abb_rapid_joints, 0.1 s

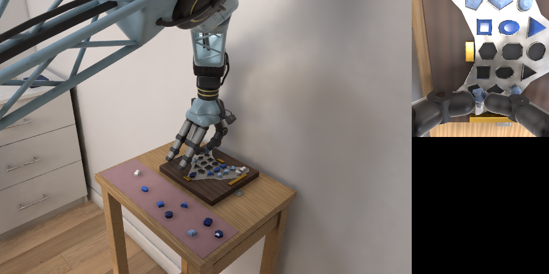R joints 14 65 41 76 -46 57 -134, 858 120 924, -1 0 -100, -98 17 1, 9, tips 0 -18 158, 30 116 165, 0 15 161, -30 114 166. Torso joints 612. Camera 155 -405 1449, 70 53 -48, 61 -79 3
MoveAbsJ [14.4,65.0,41.1,75.8,-45.5,56.6,-134.4], vmax, fine, tool0;
g_MoveTo 9.2;
Set_thumb [0.0,-18.0,157.7];
Set_index [30.3,115.9,164.5];
Set_middle [0.0,14.5,160.6];
Set_ring [-30.3,113.7,166.1];
Set_torso [612.2];

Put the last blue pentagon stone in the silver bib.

MoveAbsJ [14.1,65.2,40.9,75.4,-46.1,55.8,-134.7], vmax, fine, tool0;
g_MoveTo 5.6;
Set_thumb [0.0,-16.4,156.9];
Set_index [30.3,119.0,161.9];
Set_middle [0.0,13.2,159.1];
Set_ring [-30.3,119.2,161.2];
